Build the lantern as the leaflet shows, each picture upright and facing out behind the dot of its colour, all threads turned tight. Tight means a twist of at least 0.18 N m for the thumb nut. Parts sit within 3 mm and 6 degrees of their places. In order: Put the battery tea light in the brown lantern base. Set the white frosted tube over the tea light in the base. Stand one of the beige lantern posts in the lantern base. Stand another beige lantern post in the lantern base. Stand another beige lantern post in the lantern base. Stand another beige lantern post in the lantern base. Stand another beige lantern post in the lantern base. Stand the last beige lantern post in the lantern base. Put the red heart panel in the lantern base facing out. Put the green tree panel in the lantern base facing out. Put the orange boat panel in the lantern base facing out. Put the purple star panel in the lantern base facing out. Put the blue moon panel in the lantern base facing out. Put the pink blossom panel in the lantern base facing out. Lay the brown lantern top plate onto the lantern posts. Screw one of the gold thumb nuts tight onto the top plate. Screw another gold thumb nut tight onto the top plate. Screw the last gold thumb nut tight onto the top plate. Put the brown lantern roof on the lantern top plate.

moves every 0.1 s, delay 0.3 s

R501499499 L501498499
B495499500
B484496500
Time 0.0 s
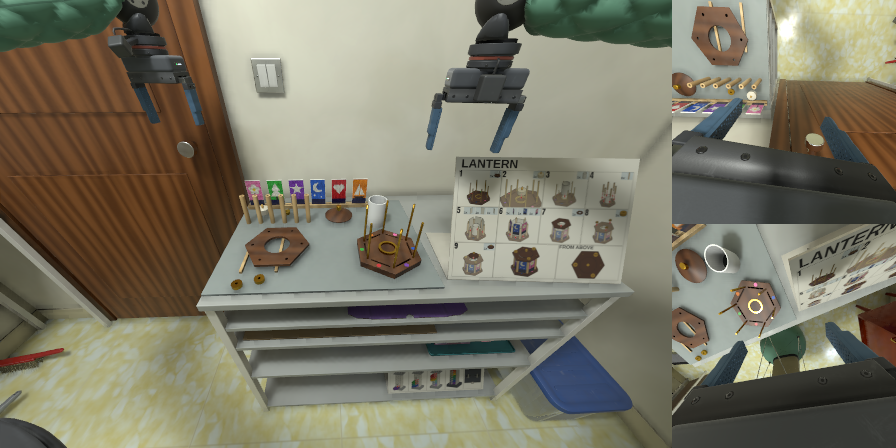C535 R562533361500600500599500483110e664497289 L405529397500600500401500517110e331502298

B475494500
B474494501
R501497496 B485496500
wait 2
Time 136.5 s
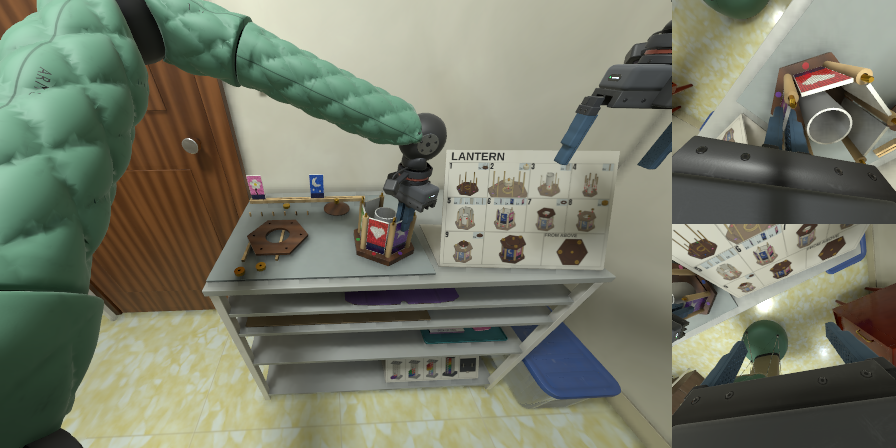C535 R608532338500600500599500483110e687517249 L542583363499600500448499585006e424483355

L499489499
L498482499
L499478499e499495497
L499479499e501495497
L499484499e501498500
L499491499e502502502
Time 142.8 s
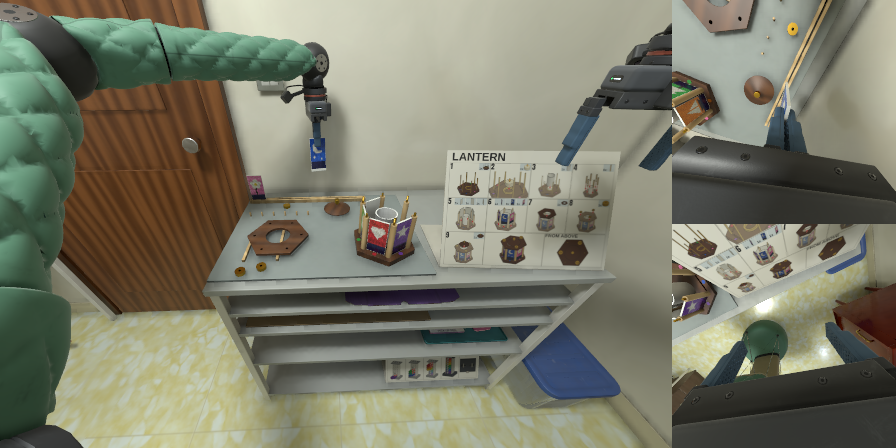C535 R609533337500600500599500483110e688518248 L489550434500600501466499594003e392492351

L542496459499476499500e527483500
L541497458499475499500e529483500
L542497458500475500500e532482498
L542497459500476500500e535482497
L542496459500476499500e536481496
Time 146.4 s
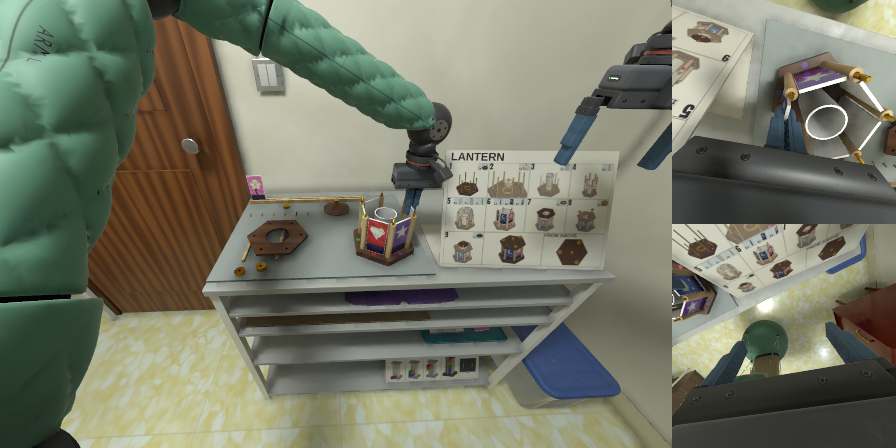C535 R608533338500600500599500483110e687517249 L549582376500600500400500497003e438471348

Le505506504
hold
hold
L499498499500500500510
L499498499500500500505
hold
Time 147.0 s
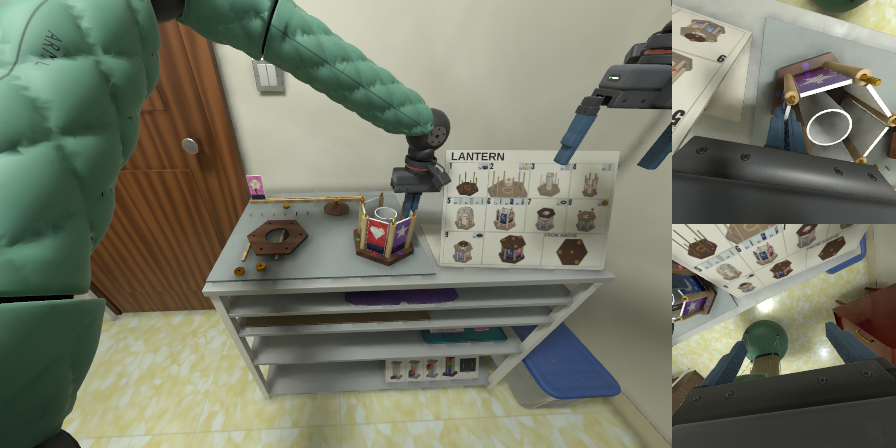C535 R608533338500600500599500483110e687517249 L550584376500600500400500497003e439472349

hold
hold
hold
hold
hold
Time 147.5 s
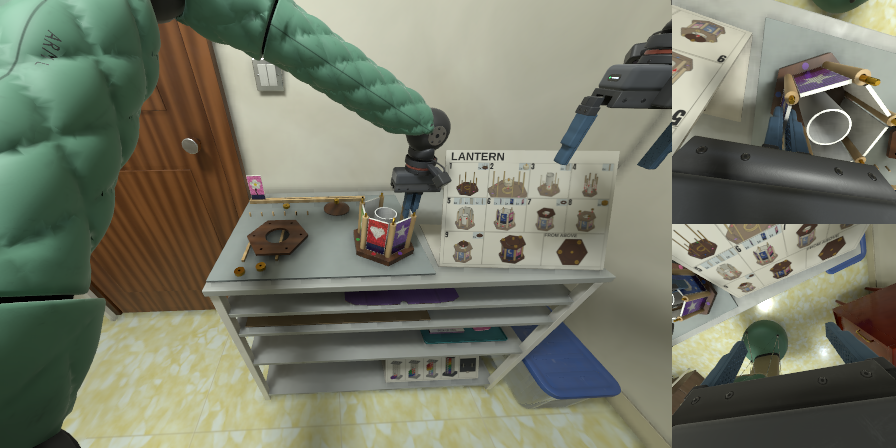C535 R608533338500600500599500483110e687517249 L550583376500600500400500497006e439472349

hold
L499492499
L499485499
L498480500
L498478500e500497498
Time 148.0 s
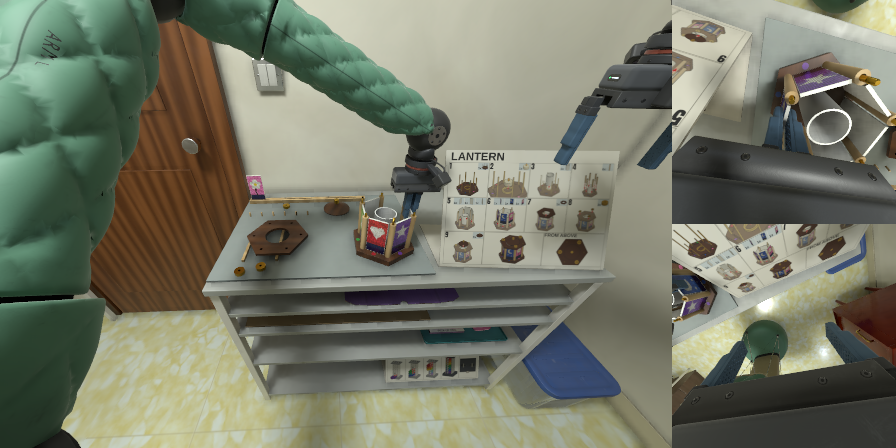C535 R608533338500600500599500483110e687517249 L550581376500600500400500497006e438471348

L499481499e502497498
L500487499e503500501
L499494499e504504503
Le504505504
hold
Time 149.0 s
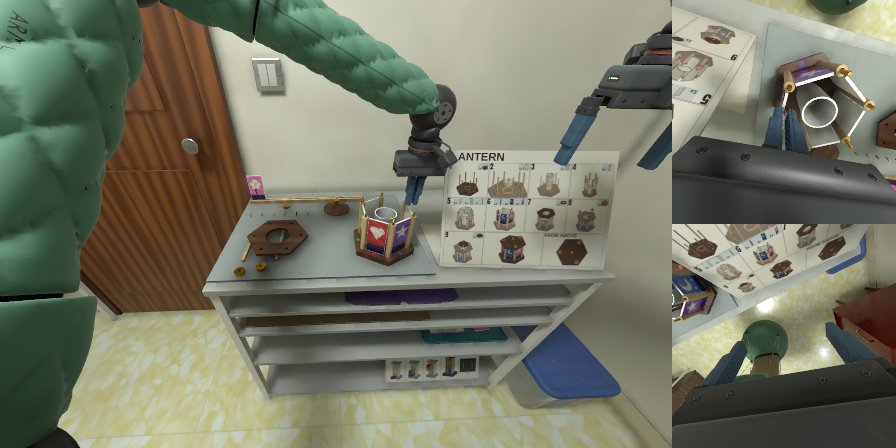C535 R608533338500600500599500483110e687517249 L549573376500600500400500497006e436468346

L458493519500516499500e464514507
L449498523500518500500e458519508
L446501525500519500500e457522508
L445502526500519500500e456523506
L446501526500518501500e458523504
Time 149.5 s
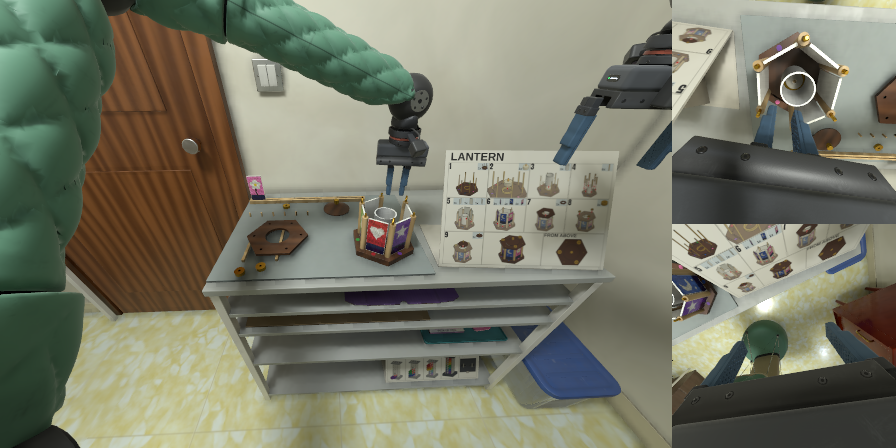C535 R608533338500600500599500483110e687517249 L534569384500600500402500522022e419472347

L446501525500518501500e460523502
L446502526500518500500e461523500
L445502526501519500500e462523498
L444501526501519500500e464524497
L445501526500519500500e467523497
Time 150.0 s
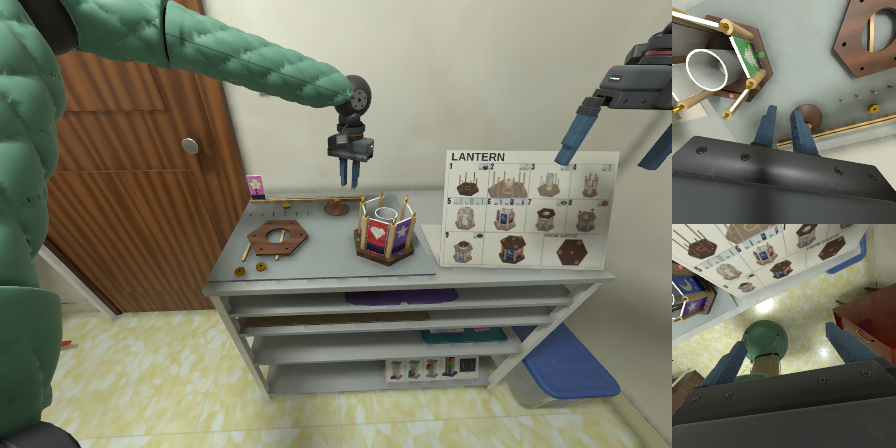C535 R609533338500600500599500483110e688517249 L501571400500600500418501557022e393483346

L444502527500519501500e469523496
L445502526500519501500e472522495
L446502525500518500500e475521495
L444501527501519500500e475522495
L445501526501519500500e478520495
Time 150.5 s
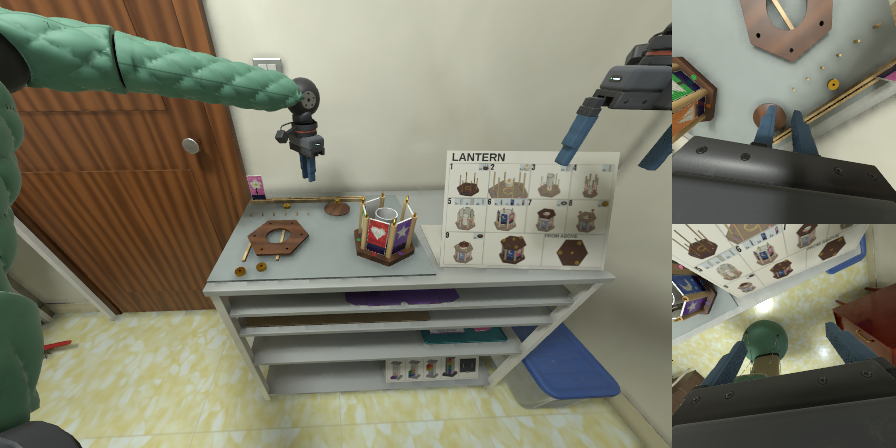C535 R609533338500600500599500483110e688518249 L475572414500600500441500581022e372494341

L446502525500518500500e482519496
L447502525500518501500e485518497
L450501524501517501500e488516498
L458501520501515500500e492514500
L466502515500512500500e496511502
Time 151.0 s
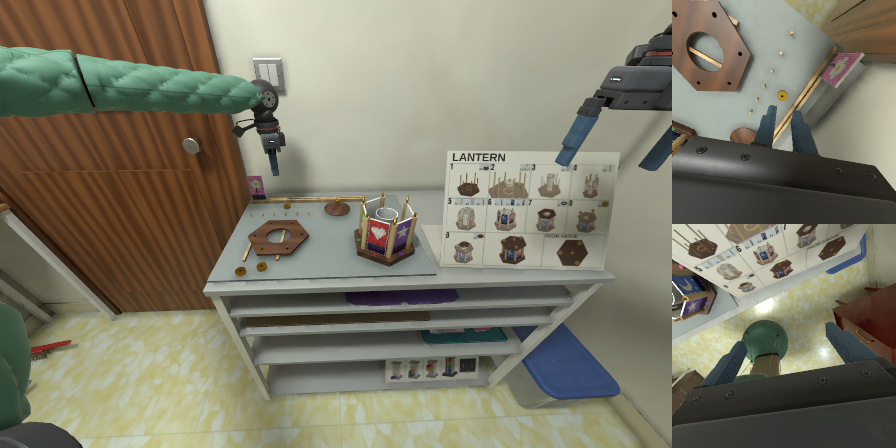C535 R609533338500600500599500483110e689518248 L445574429500600499473501596022e358505336

L474504511500510501500e499509503
L485505507501507501500e502507505
L495506502501504500500e503506506
L499503499500502500500
hold
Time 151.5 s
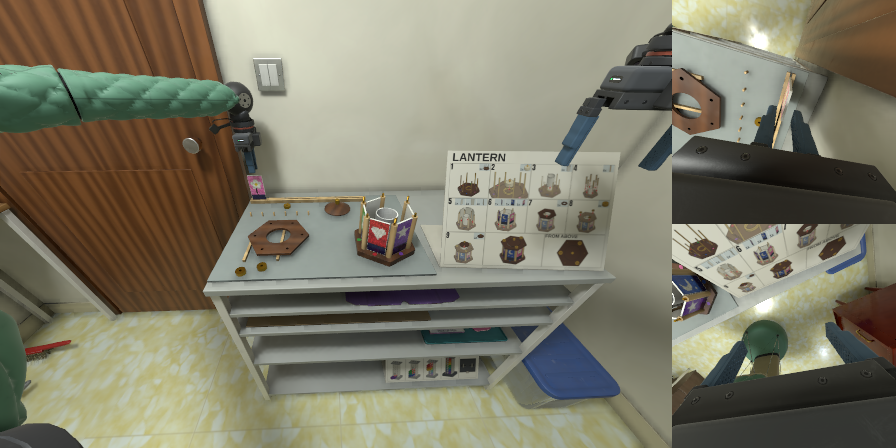C535 R609533338500600500599500483110e689518248 L428576437500600500494500600022e354510334

L501499499
hold
hold
hold
hold
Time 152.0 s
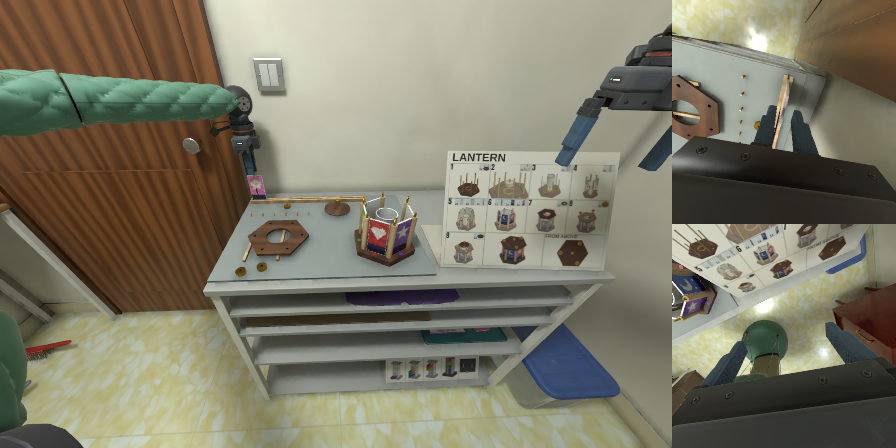C535 R609533338500600500599500483110e689518248 L428578437500600500496500600022e353511335

hold
hold
L501498498
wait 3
L500503499
L501508499
L501514499
L501516499
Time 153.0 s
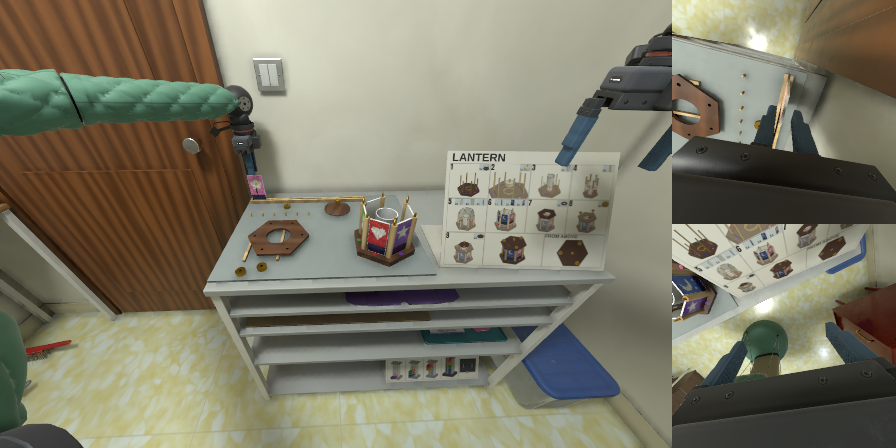C535 R609533338500600500599500483110e689518248 L429578437500600500496500600022e353511335

L500513499
L500509499e505504506
L500504499e505502505
Le506500505
hold
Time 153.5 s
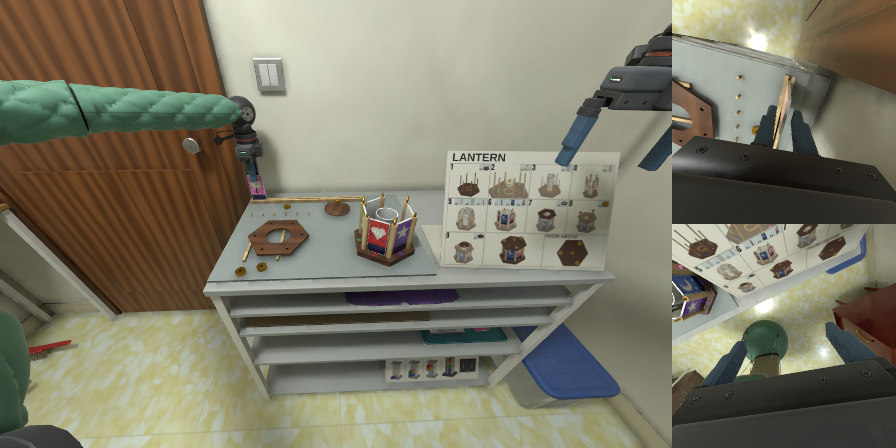C535 R609533338500600500599500483110e689518248 L429586437500600500496500600022e353514336

hold
L499499499500500500478
hold
hold
hold
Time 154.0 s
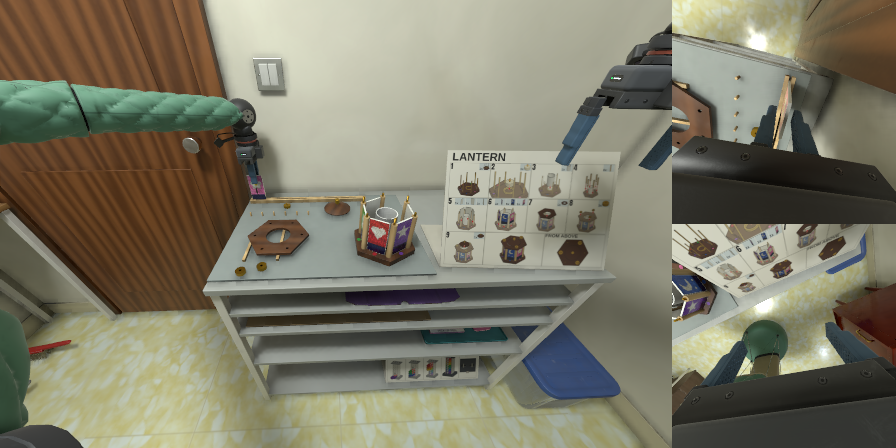C535 R609532338500600500599500483110e689518248 L429586437500600500496500600022e354513336

hold
hold
L500497497
L500490497
L500480497499499500500
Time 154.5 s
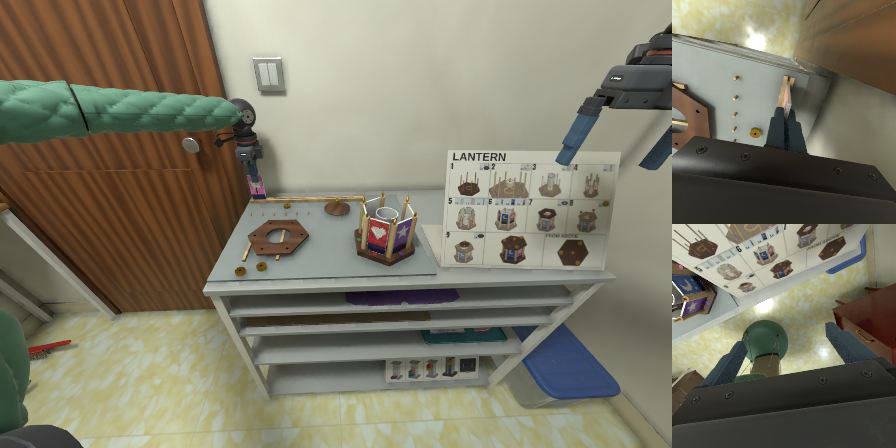C535 R609532338500600500599500483110e689518248 L429586437500600501496499600003e353513335

L500466498499492500500e508488502
L501454498499483500500e510482501
L504445497500475500500e512479501
L510441495500468500500e516473500
L527453488500465500500e521472503
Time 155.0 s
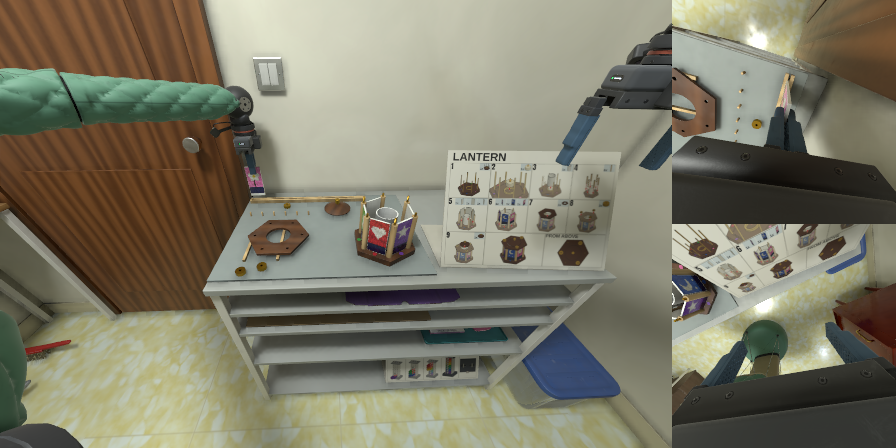C535 R609533337500600500599500483110e689518248 L430570436500600500478500598003e354508334

L545469480500464500500e525475507
L554484477500466500500e527479510
L558492475499467500500e525492516
L559495474500469499500
L558497475500469499500
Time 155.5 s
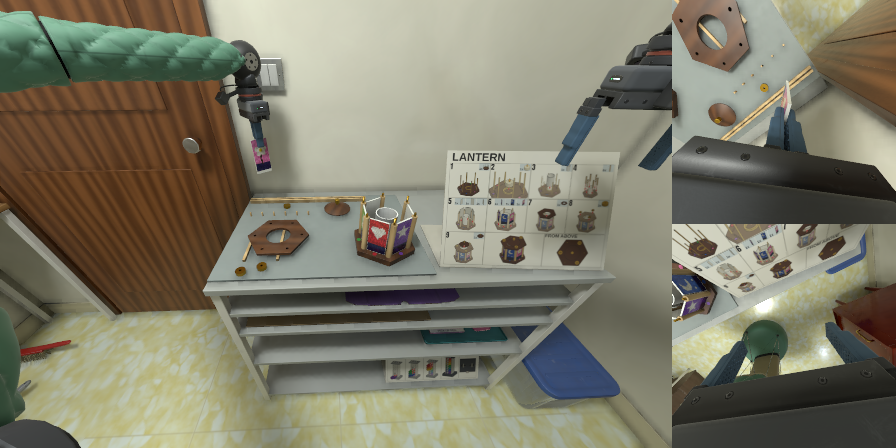C535 R609533338500600500599500483110e688518249 L450552428499600500423499564003e363493333

L558495474500469499500e537480513
L558495474500469499500e540477511
L558495474500469499500e542477510
L558496475500468500500e546478510
L557496475500469500500e548478508
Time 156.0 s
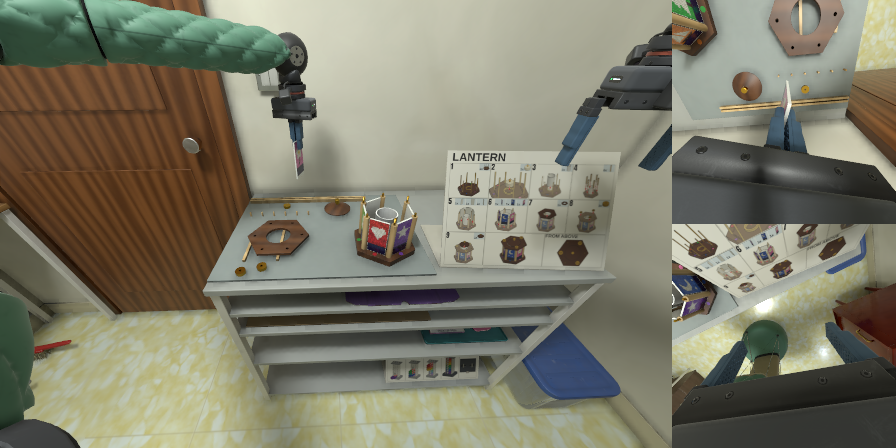C535 R609533338500600500599500483110e688518248 L479550416500600500401500517003e378484338

L558495474500469499500e550478506
L556495475500469499500e551479504
L557495475500469499500e555479503
L555495476500470499500e550489507
L550495478500473499500e542499511
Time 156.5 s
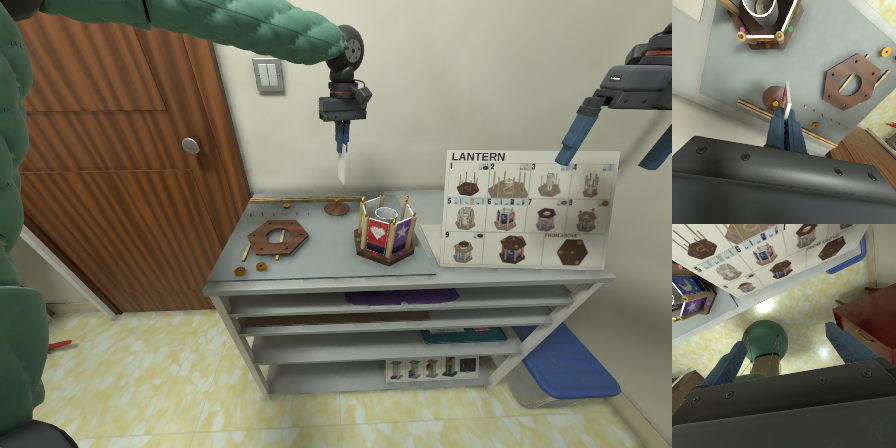C535 R609533338500600500599500483110e688517249 L515548401499600500412499453003e403470340

L543497481500476499500
L536498483500479500500
L524504488500483500500
L513511493500486499500e517507508
L504512497500491499500e507514513
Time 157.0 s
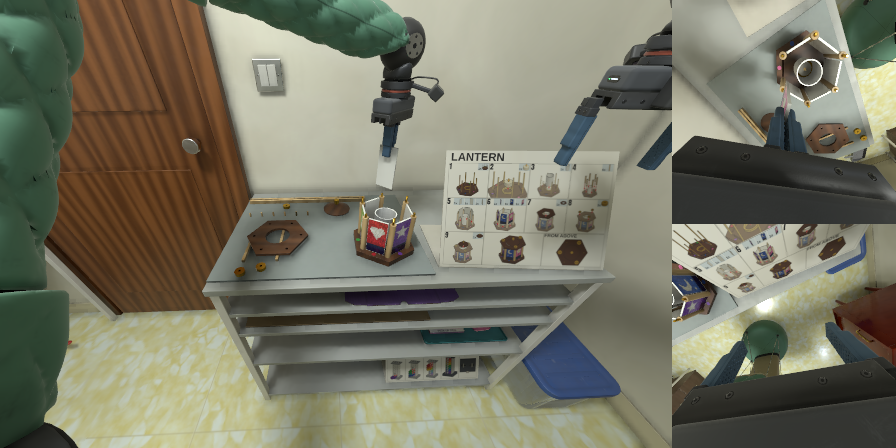C535 R608533338500600500599500483110e687517249 L540548390499600500442499419003e425463340

L499508499500496500500e503515514
L498503499e503511510
hold
hold
hold
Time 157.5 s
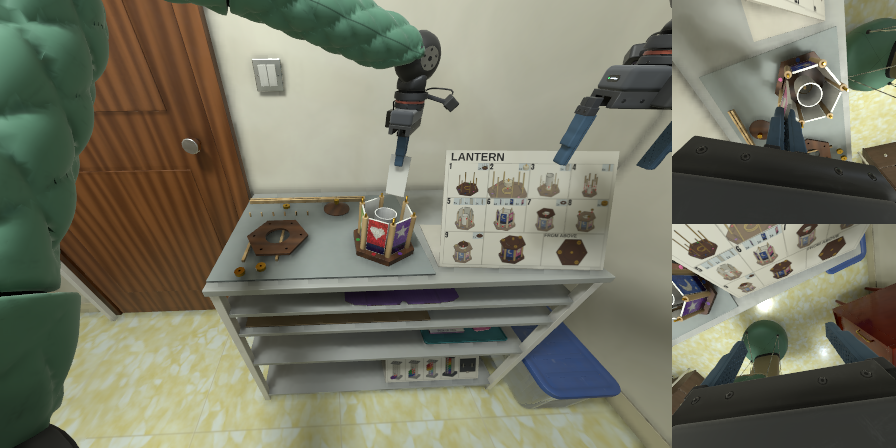C535 R608533338500600500599500483110e688517249 L542553389500600500452500412003e427466343

L499499500
hold
hold
hold
hold
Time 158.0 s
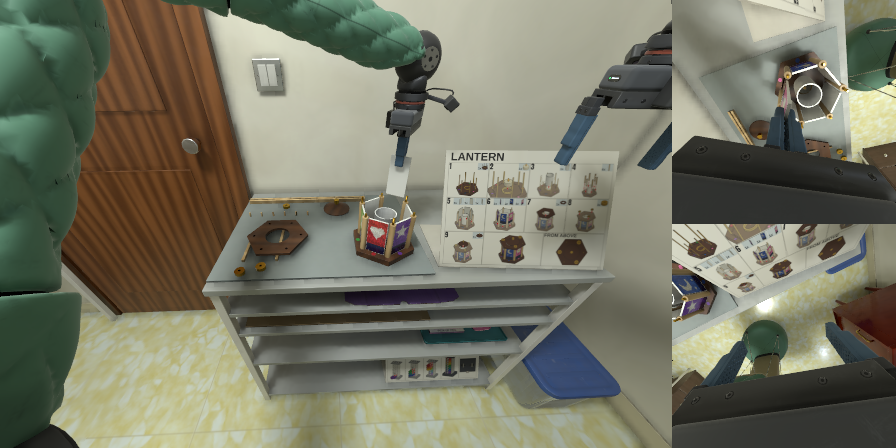C535 R608533338500600500599500483110e687517249 L542553389499600500452500412003e427466343

hold
L498498499
hold
hold
L498499499
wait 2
L499501499500499500500
L499504499500498500500
L499510499
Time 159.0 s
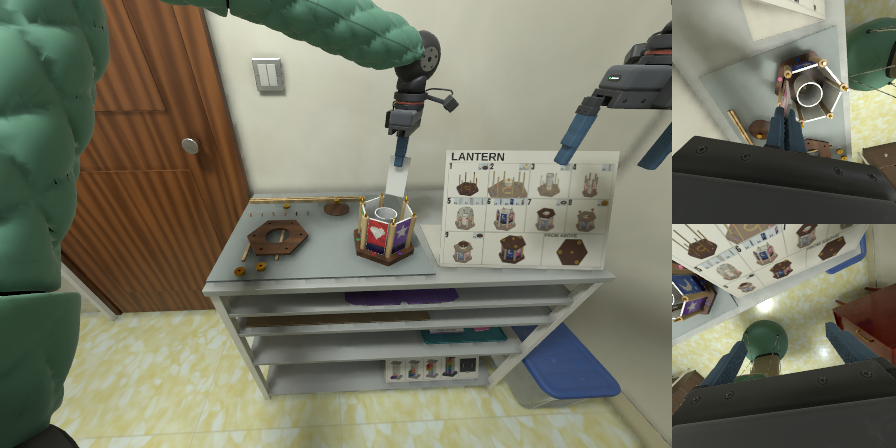C535 R608533338500600500599500483110e687517249 L541553389500600500452500412003e427466343

L499517499
L499529499
L499536499e510515514
L499536499e511514513
L499532499e510515512
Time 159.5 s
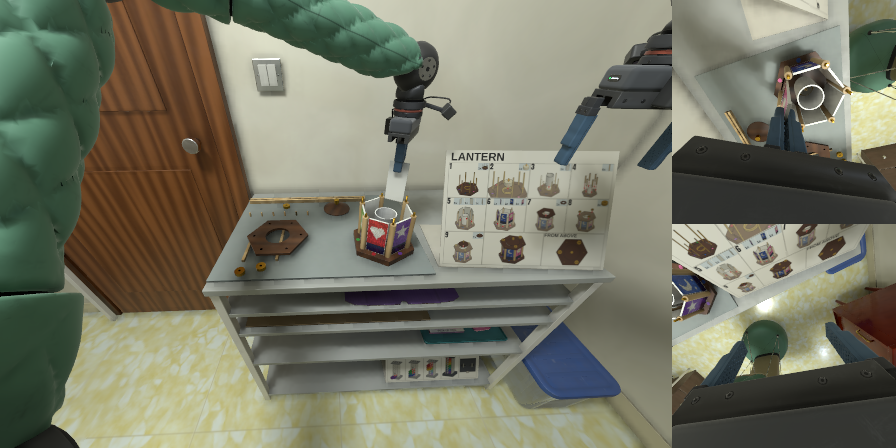C535 R608533338500600500599500483110e687517249 L542562389499600500453499412003e428469346

L499524499
L499517500
L498511499
L498508499
L499505499
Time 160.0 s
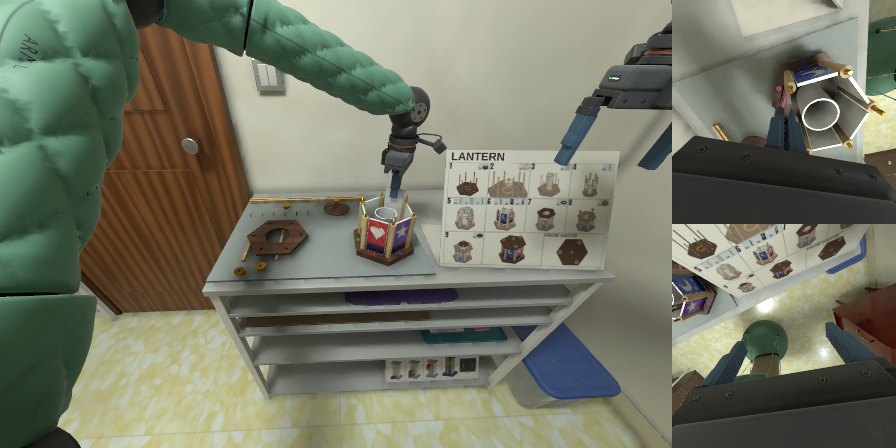C535 R608533338500600500599500483110e687517249 L542578389499600500453499412003e430474350

L500504499
L499505499
L499506499
L499507499500500499500
hold
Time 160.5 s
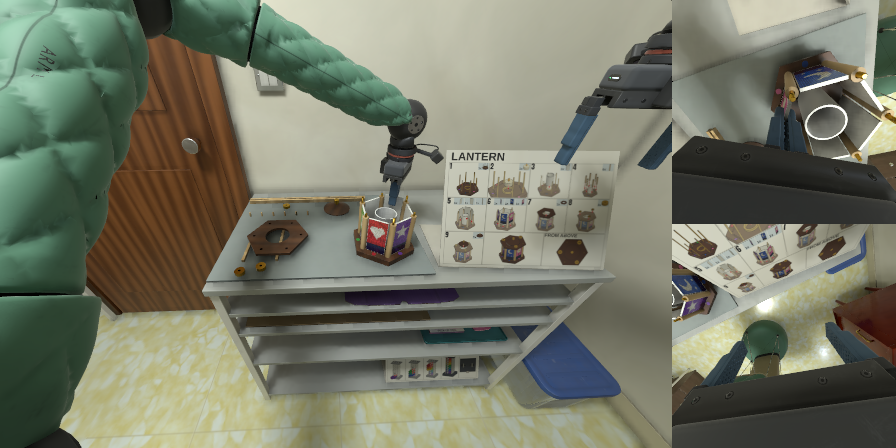C535 R608533338500600500599500483110e687517249 L542581389499600500453499412003e431476351

hold
L498499500
L498493500e503501501
L499492499
L499493497
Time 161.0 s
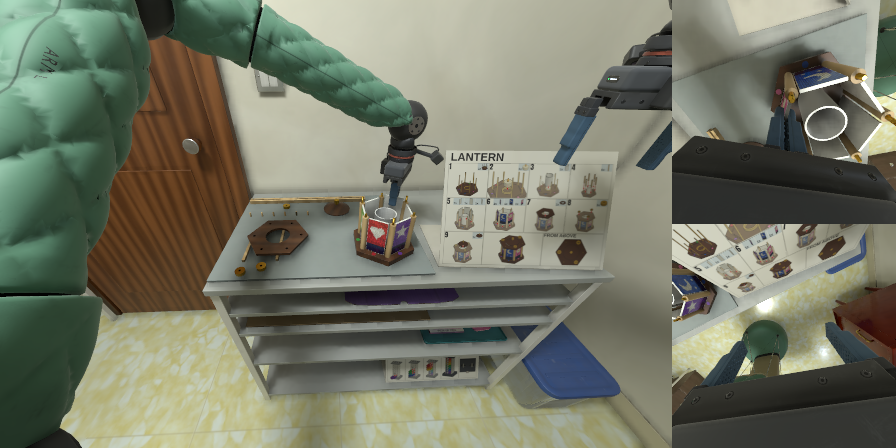C535 R608533338500600500599500483110e687517250 L542581390499600500453500412003e431476352

hold
hold
L499499500
hold
hold
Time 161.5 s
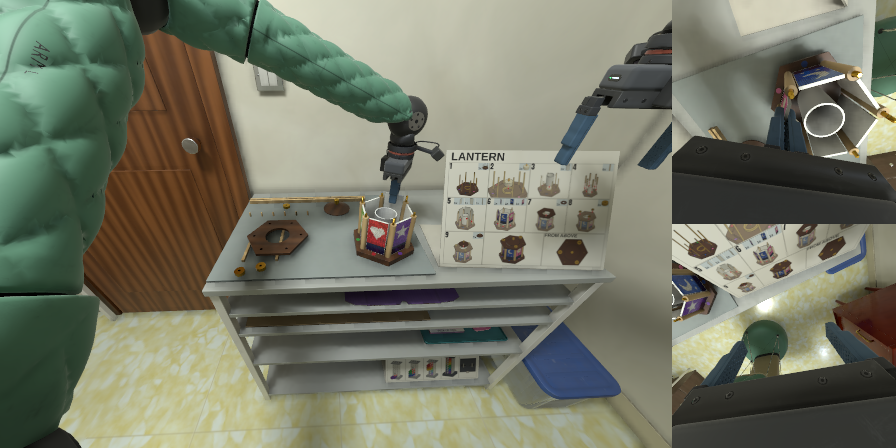C535 R608533338500600500599500483110e687517249 L541579389500600500453500412003e430475350

hold
L499499499
hold
L499501499
L499501499
L499502499
